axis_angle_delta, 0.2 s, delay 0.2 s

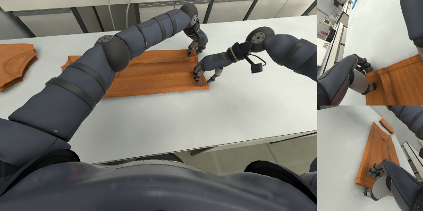R 483 -181 16, -1 7 -100, 2 100 7, 36, tips 15 21 124, 21 72 126, 5 72 125, -12 72 122, -28 75 109. L 669 -153 17, 16 11 -98, -43 90 3, 36, tips 15 -21 124, 21 -72 125, 4 -72 125, -13 -73 122, -28 -75 110. Base. Head 3 62. Camera 113 4 445, 47 3 -88, 5 -100 0

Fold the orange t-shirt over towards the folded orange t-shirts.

right position: 0.0 0.1 -0.3; rotation: 0.08 0.96 0.28 0.2; gripper: 2.7; thumb: 0.0 0.5 0.0; index: 0.0 -0.7 -0.1; middle: 0.0 -0.5 0.1; ring: 0.0 -0.5 0.0; little: 0.0 -0.5 0.0
left position: 0.1 0.2 -0.3; rotation: 0.70 0.70 0.13 0.2; gripper: 2.7; thumb: 0.0 -0.5 0.0; index: 0.0 0.7 0.1; middle: 0.0 0.5 0.0; ring: 0.0 0.6 0.0; little: 0.0 0.4 0.0
base: 0.0 0.0 0.0
head: 0.1 -0.1
